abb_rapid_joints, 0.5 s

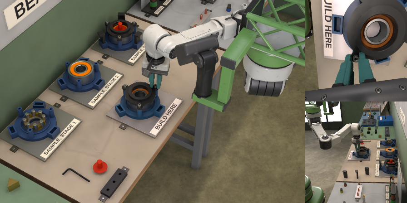R joints 65 77 -92 134 79 -98 140, 732 -43 82, 0 0 -100, 95 32 0, 16. Torso joints 405. Base. Camera 90 1066 1364, 35 -59 -73, -86 -51 0
MoveAbsJ [64.8,76.5,-92.1,134.0,78.5,-97.9,139.8], vmax, fine, tool0;
g_MoveTo 15.7;
Set_torso [405.0];
Set_base [0.0,0.0,0.0];

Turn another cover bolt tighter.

MoveAbsJ [63.3,82.7,-90.2,133.4,84.3,-95.0,101.9], vmax, fine, tool0;
g_MoveTo 18.7;
Set_base [0.0,0.1,0.0];
